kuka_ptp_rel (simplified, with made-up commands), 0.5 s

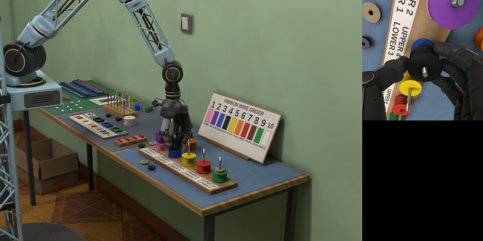R joints 44 40 9 114 -12 25 -50, 551 -353 90, 3 -1 -100, 91 41 3, 47, tips 0 -33 176, 30 27 177, 0 38 179, -30 26 177. Torso joints 523. Base. Camera -384 -2140 821, 45 84 -31, 88 -47 1

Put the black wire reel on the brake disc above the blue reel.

PTP_REL {A1 0.04, A2 0.00, A3 -0.02, A4 0.12, A5 -0.02, A6 -0.13, A7 -0.03}
GRIP(50.3)
SET_thumb({thumb_x 0.0, thumb_y -9.2, thumb_z 2.0})
SET_index({index_x 0.0, index_y 1.5, index_z 0.1})
SET_middle({middle_x 0.0, middle_y 16.9, middle_z 2.9})
SET_ring({ring_x 0.0, ring_y 1.3, ring_z 0.0})
